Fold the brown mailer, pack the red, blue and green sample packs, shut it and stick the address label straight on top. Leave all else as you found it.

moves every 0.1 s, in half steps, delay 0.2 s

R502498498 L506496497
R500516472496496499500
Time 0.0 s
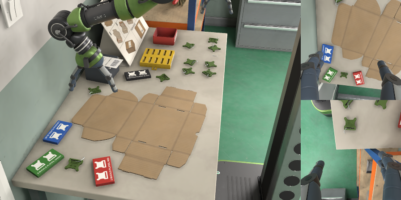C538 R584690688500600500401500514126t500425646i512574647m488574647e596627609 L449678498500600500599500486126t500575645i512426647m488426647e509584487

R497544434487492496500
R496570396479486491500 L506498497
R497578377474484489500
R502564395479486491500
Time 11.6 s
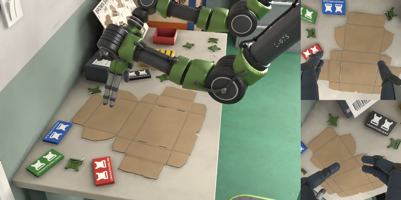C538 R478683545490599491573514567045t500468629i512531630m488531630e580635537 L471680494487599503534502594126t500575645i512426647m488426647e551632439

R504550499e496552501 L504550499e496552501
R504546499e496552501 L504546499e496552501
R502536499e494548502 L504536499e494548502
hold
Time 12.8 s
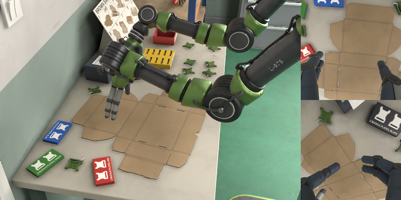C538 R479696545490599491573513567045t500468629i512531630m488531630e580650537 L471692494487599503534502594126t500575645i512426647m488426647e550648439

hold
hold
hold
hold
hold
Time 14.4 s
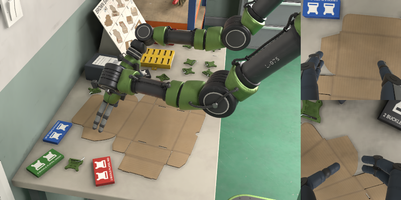C538 R476714545490599491573514567045t500468629i512531630m488531630e577648537 L458711499470595508534503594126t500575645i512426647m488426647e547645441

hold
L502512499
R503498497500498500500 L500524500
R510498491500494500500 L500534500
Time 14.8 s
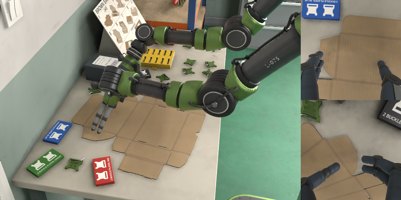C538 R476714545490599491573514567045t500468629i512531630m488531630e577648537 L458712499468594508534504594126t500575645i512426647m488426647e547645441

R521498484500490500500 L503534497
R527500478500486500500 L516524489502496499500
R529498478500486500500 L530512481500492500500
R521498484 L543512476500490500500
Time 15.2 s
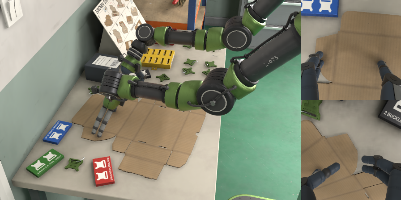C538 R477714544490599490572514569045t500468629i512531630m488531630e578649537 L457717499468595508534504594126t500575645i512426647m488426647e545644442

L548512472499490498500
L548512472499488498500
L545512473499490498500t500498501m500502501
L531514483
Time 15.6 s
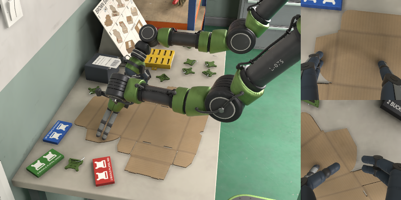C538 R481714541491599490567514573045t500468629i512531630m488531630e581651536 L462717497467594507529503596126t500576645i512426647m488425646e552649439

L512518492m500503501
L504520499
L504524499m500504502
L503524497498502499500t500497501
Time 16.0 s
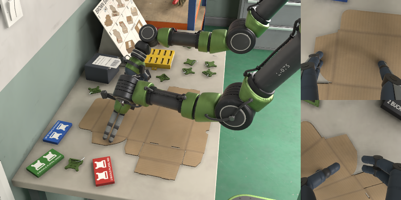C538 R481714541491599490567514573045t500468629i512531630m488531630e581651536 L466717494467594506525503597126t500576645i512426647m488424646e557652436

Lm500505502
Lm500506502
Lm500507503
hold
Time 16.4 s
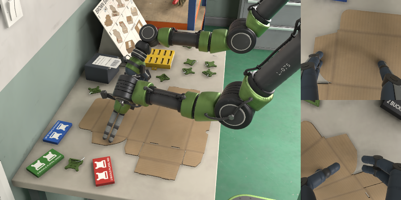C538 R481714541491599490567514573045t500468629i512531630m488531630e580650536 L466717494467594506525502597126t500576645i512426647m488423645e556652436

Lt500497502m500508503
hold
Lt500496502m500509504
R498502499 Lm500509504
Lm500510504
hold
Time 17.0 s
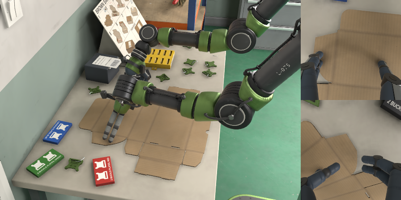C538 R481714541491599490567514573045t500468629i512531630m488531630e580650536 L466717494467594506525502597126t500576645i512426647m488424646e556652436

R498500501 Lm500511504
hold
Lt500495502m500512504
hold
R498506501 L503526497m500513504
R498514499 L503528497
R496522499 L503530497t500494502m500514505
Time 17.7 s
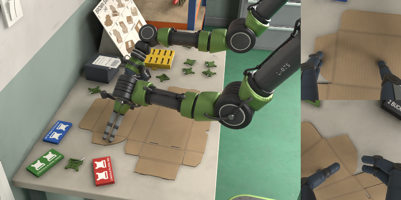C538 R481714541491599490567514573045t500468629i512531630m488531630e580650536 L466717494467594506525502597126t500576645i512426647m488424646e556652436

R494526500
R494522502 Lm500515505
R496514501
Lt500494502m500516505
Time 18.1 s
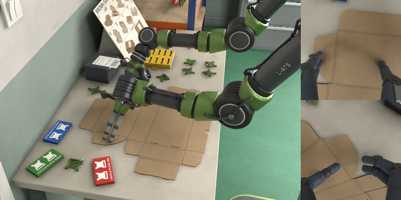C538 R480718541491599490567514573045t500468629i512531630m488531630e579650536 L466717494467594506525502597126t500576645i512426647m488423645e556652437

Lm500517506
Lt500493503
Lm500518506
R498502501
R498508499 Lt500492503m500519506
R496514499
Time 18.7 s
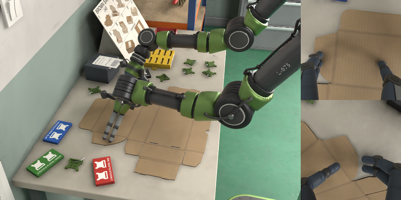C538 R480719541491599490567514573045t500468629i512531630m488531630e578649537 L466717494467594506525502597126t500576645i512426647m488423646e556652437

R495514497 Lm500520506
R495510495 Lt500492504
R494504491 L506530498m500521506
R491502488 Lt500491504
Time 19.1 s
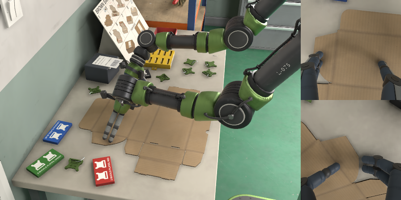C538 R479720541491599490567514573045t500468629i512531630m488531630e577649537 L466717494467594506525502597126t500576645i512426647m488423646e556652437

R486502485 L509530502m500522507
R486502485
R489502491 L509530502m500523507
hold
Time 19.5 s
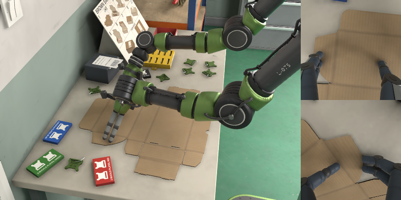C538 R478720539491599490567513573047t500468629i512532630m488532630e576648536 L466717494467594507525502597126t500576646i512426647m488423646e556652436

Lt500492503m500524507
Ri500495500m500496500 Lm500525507
Ri500494500
Ri500493500m500495500 Lt500493502m500526507
R495500495m500494500 Lm500527507
R494494493i500492500
R492486492i500491499m500493499 Lm500528507
R492482492 Lt500494503
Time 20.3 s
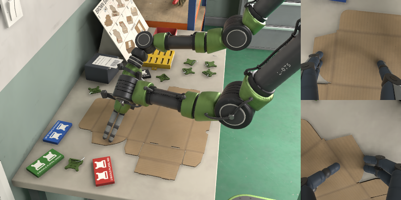C538 R478720538491599490568513573049t500468629i512535631m488534631e575648536 L466717495467594507526502597126t500574646i512426647m488423646e556652436

R491476490i500490498m500492498 Lm500528507
R490474486i500489498m500491498 L508530498498500499500m500528507
R489474482i500488497m500490497 Lm500528507
R490476480i500487497 Lm500529507
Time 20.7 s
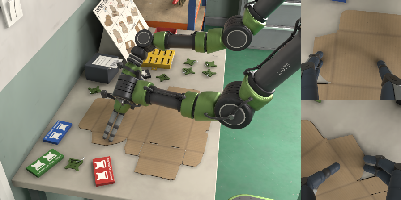C538 R477718538491599490567513573049t500468629i512535632m488535632e576648536 L466717495467594507526502597126t500574646i512426647m488424646e556652436

R490478480i500485496m500500499 Lt500494502
R492482479i500483495m500504501
R493486481i500481494m500505501 Lm500529507
Ri500480494 Lt500495502m500530507
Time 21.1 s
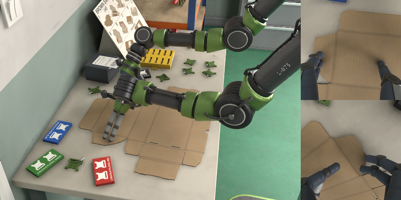C538 R476714537491599490568513573047t500468629i512538633m488526629e576648535 L466717495467594507526502597126t500575646i512426647m488425646e556652436

R498500494497498503500i500479493
R508506508491498506500
R516508522488498509500i500480494 Lm500530507
R521510532485498512500i500482495 Lm500530507
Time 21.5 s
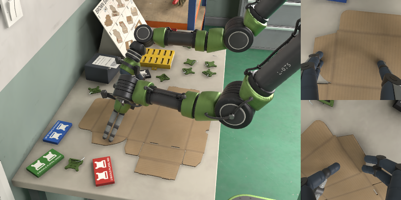C538 R476711535490599491568513572048t500468629i512536631m488530630e577648534 L466717495466594506525502597126t500575646i512426647m488425646e556652437

R519518530478498518500i500487497 L508518500m500530507
R517532526468498527500i500502502 L510492499m500530507
R511536518467500530500i500512505 L529474494501500502500
R504526507i500513504 L563460487503500512500
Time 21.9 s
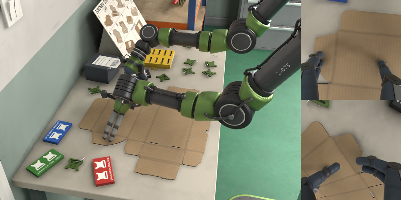C538 R479713539482597481565526571038t500468629i512516625m488531630e582652538 L466717494467594506525503597126t500576645i512426647m488427647e557652437

R499512498i500509502 L602462479506500523500t500501499m500514502
Ri500505501 L633474470508500531500t500504498m500485497
L652488465509498535500t500505498m500475494
L656498464510498537500t500503499m500477494
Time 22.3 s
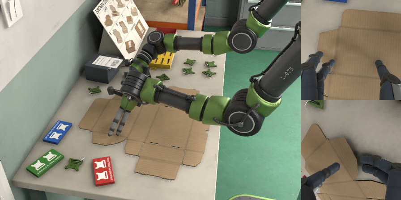C538 R479718541472591469562542567044t500468629i512529630m488531630e584652539 L473712494462592506525504597114t500570647i512426647m488453653e567657432

L656502464508498537500m500487496
L654502464508498537500m500494498
L652504465507500535500
L644510465507500535500
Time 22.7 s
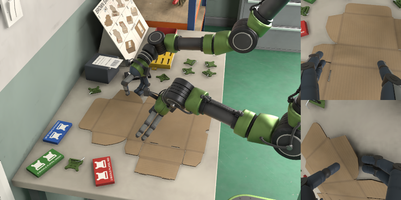C538 R479718541472591469561542567046t500468629i512531630m488531630e584652539 L498711488444582510523504597126t500575645i512426647m488429647e597664417

L617522472506500529500
L576536482506500521500
L537544492506500513500
L515550496502500508500
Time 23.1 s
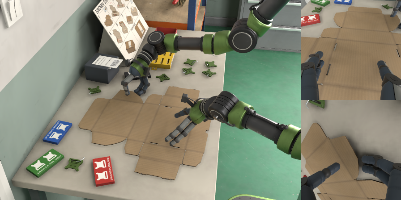C538 R479718541472591469562542567046t500468629i512531630m488531630e584652539 L522712483429569512522505597126t500575645i512426647m488427647e616659397

L506542498502500506500
hold
L507534494
Lm500504502
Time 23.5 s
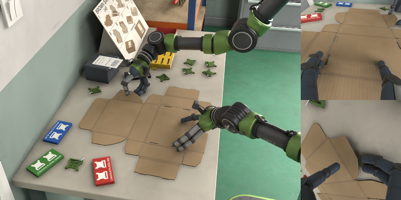C538 R479718541472591469562542567046t500468629i512531630m488531630e584652540 L525717482423563514521505598126t500575646i512426647m488424646e617658393

Lt500501500
Lm500505502
R498500499499500502500 Lm500505502
R487498491494506510500
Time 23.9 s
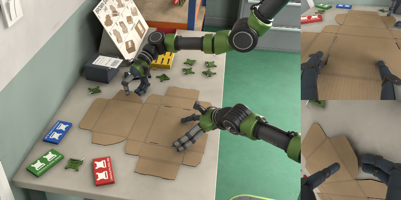C538 R480718541472591469561542567046t500468629i512531630m488531630e583651540 L526717482422562514522505598126t500575646i512426647m488424645e617658392

R478496481491510519500 Lm500506502
R476494473488510524500 Lt500501499m500506503
R483494467486504525500 Lm500507503
R494496462483494523500
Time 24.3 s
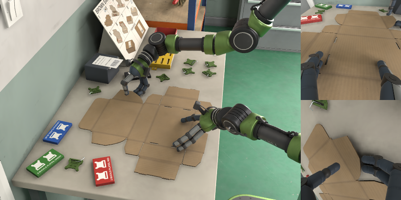C538 R478717539467589468561546564046t500468629i512531630m488531630e584652539 L526717482422561514522505598126t500575646i512426647m488424645e617658392

R507496457483482523500 Lm500508503
R517496456484472525500m500498500
R525494456485464527500 Lt500501500m500508504
R530490459486460531500m500498501 Lm500509504
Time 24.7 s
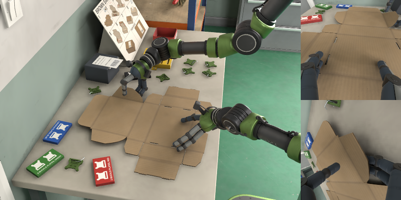C538 R476715534456581461553559561046t500468629i512531631m488532630e586653538 L525717482422561514521505598126t500575645i512426647m488424646e617658393

R532488458487458535500
R531486461490458538500
R531482461495458543500m500497500 Lm500509503
R534472466504462546500m500496499 Lm500510503
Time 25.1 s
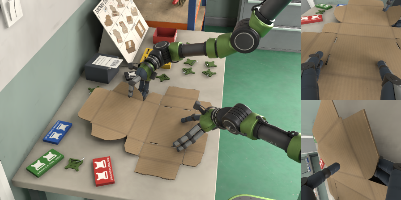C538 R481713528454570446529570566046t500468629i512531631m488532631e585652540 L526717482422561513521505598126t500575645i512426647m488424646e617658392

R540462473512466551500m500495499
R546456479520474557500i500498499m500495498
R553458481523482560500i500497499m500494498 Lm500510504
R559460482522490565500 Lm500510504
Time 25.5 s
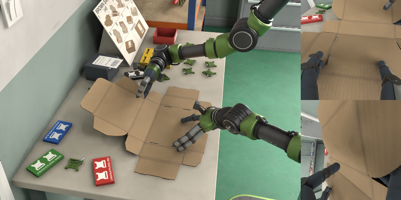C538 R486708522450559436495572570048t500468629i512533631m488533632e585652540 L525717482422562513521505598126t500576645i512426647m488425646e617658392

R563464481520496567500m500493497 Lt500499500
R569472479519498569500i500498500 Lm500511504
R572482476519500569500
R574492476519500569500m500493496 Lt500499501
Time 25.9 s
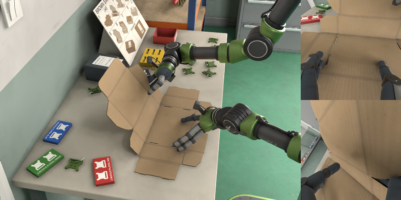C538 R496701519434543439463552577047t500468629i512531630m488533632e604660533 L525717482422562513521505598126t500576645i512426647m488425646e617658392

R576502475520498567500m500493496
R571510481516494558500m500493496 Lm500512504
R566516484513488546500
R558522486509486533500 Lm500513504
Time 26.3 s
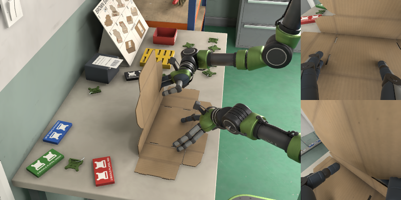C538 R506699516422523442448528581046t500468629i512531630m488532631e615663529 L525717482422562513521505598126t500576645i512426647m488425646e617658392

R553528488507486525500i500497501m500493497
R542530488507490519500
R533528491506496515500 Lt500498501m500513505
R521520494
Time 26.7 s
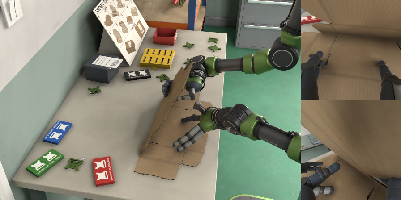C538 R517701514422507438438511578045t500468629i512530630m488531631e618663527 L526717482422562514522505597126t500576645i512426647m488425646e617658392

R514514496503500503500i500501500 Lm500514505
R506508498i500501500
hold
Lt500498501
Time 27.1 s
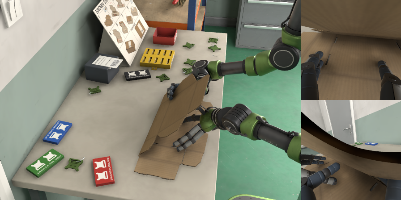C538 R521704513423502436436504577045t500468629i512529631m488532631e619663527 L526717482422562514522505597126t500576646i512426647m488425646e617658392

Ri500501499 Lm500515505
R490496503499504490500m500492496 Lt500497501
R468482511496506478500
R445472519493510467500
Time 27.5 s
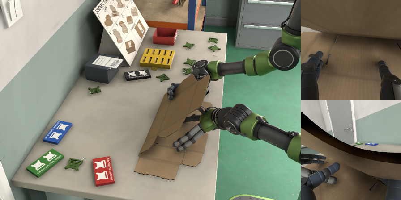C538 R521704513423502436436503577046t500468629i512530631m488532631e619663527 L526717482422562514522505597126t500576646i512426647m488425646e617658392

R430468523492512455500 Lt500497501
R420474526489512445500 Lm500516505
R417482529487510435500m500499500
R420492542484508434500i500500501m500501501
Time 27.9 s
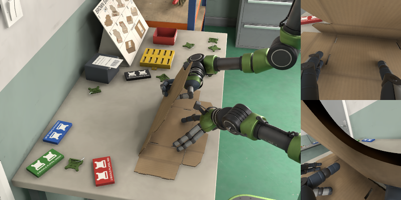C538 R513700516422514439442518579043t500468629i512531630m488525628e617663528 L526717482422561514522505597126t500576645i512426647m488425646e617658392

R431502558485504436500m500503501 Lm500517505
R453502579488502449500m500504501 Lt500496501
R481496596491502467500m500504502
R503488609495502483500m500503502 L505524496
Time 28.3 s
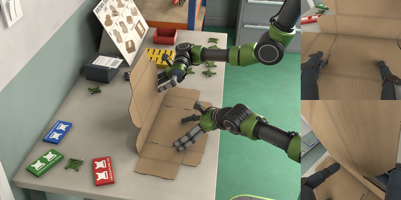C538 R500699523429537440456544578044t500468629i512531631m488527629e607661533 L526717482422561514522506597126t500576645i512426647m488425646e617658392

R514484612497500490500m500502501 L505504496t500495502
R533482592511502495500 L506488498m500517505
R562480554532504497500m500501500 L506472498t500495503m500517505
R591478515553508498500 L502460501503498495500t500497502m500514504
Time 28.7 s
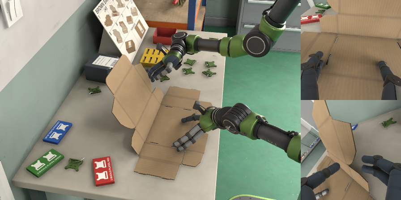C538 R500698541433543439462551577045t500468629i512531631m488530630e599658541 L526717482423563513522506597126t500576645i512426647m488427647e617658392

R615476489568508498500 L489462511499498480500t500502500m500498500
R631474477578508497500 L472472526492500456500t500503499m500488497
R635480461581502494500 L455478539488502439500m500487496
R630486446578496491500 L446482546487504429500m500491497
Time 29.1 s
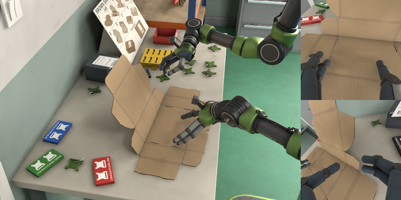C538 R515695545432560457466526590046t500468629i512531631m488531630e612662534 L525711483428568512521505598124t500573647i512426647m488438651e617658392

R622492430573486486500 L444484546486504427500
R614498415568480484500 L444486546484504428500m500498499
R598506403566472484500 L454498535485502438500
R581516393567466486500 L468516525489502453500
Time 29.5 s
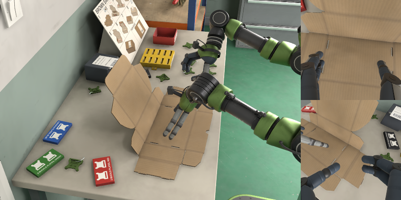C538 R537693536437576486463486592046t500468629i512531631m488531630e636663517 L517709490460591508524503597126t500575646i512426647m488427647e604663411

R555526388566458490500 L483534513495500472500
R531536384563450495500 L493544506
R511544381561444496500 L501550502499500496500
R500548376560440498500 L502552499
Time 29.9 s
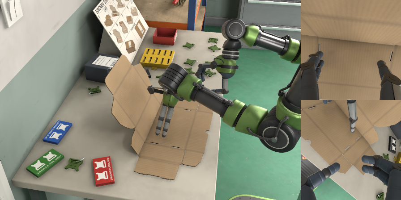C538 R550697517444582507442454567046t500468629i512531631m488531630e656659522 L512713494485599502526502597126t500575646i512426647m488426647e585662425

R494552388553446498500 L502542499
R492558411541456499500 L501532498
R493562442527472499500
R490560472 Lt500501499
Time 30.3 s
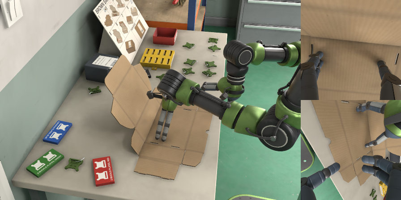C538 R550705500441580515427440533046t500468629i512531631m488531630e649660532 L512717495485599503526501597126t500575646i512426647m488424646e585662426

R492546492 Lm500503501
R494528500499498498500
Lm500504502
hold
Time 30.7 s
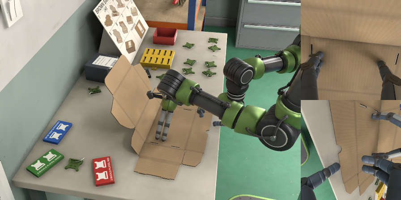C538 R549714495440578517424438521046t500468629i512531631m488531630e643662533 L512717495486599503526501597126t500575645i512426647m488424645e584662426

hold
Lm500505503
hold
Lm500506503
R496500501
R494500502
Lm500506502
Lt500501501m500507503
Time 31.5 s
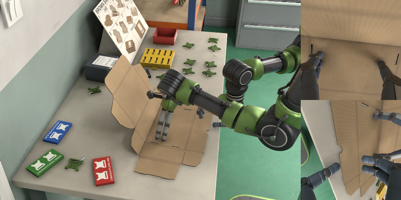C538 R549714495441579516424438521046t500468629i512531631m488531630e642662532 L512717495486599502526501597126t500575645i512426647m488424646e584662426

hold
hold
R498502501 Lm500507502
R496510501
